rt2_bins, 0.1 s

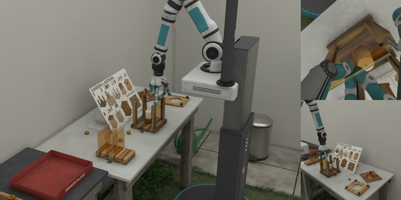R 378 34 197, -1 1 -100, 100 -1 -1, 1, tips 0 -7 146, 89 -29 145, 6 8 147, -6 8 148, -90 -29 145. Base. Camera -481 1839 1073, 41 -82 -41, -89 -45 -1

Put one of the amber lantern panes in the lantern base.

0 128 128 122 128 128 128 255 128 128 128 128 128 128 128 128 128 128 128 128 128 128 128 128 128 128
